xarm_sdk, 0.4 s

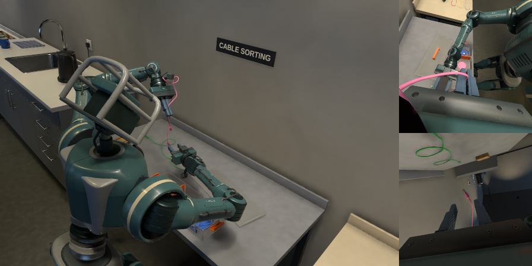R 486 211 164, 25 97 -7, -97 25 -1, 40. L 413 175 381, -14 -71 -69, -99 13 7, 2. Base. Camera -323 -706 917, 64 60 -48, 71 -70 7
right.set_servo_cartesian([485.8, 211.3, 164.2, -174.0, 85.8, -98.4])
right.set_gripper_position(309)
left.set_servo_cartesian([413.1, 174.6, 381.0, 174.5, -45.8, -93.6])
left.set_gripper_position(17)
base.move(0.0, 0.0, 0.0)

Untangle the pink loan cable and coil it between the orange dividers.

right.set_servo_cartesian([490.1, 237.3, 160.9, -171.5, 85.8, -95.8])
right.set_gripper_position(225)
left.set_servo_cartesian([413.1, 174.5, 381.3, 174.5, -45.8, -93.6])
left.set_gripper_position(2)
base.move(0.1, 0.1, 0.0)
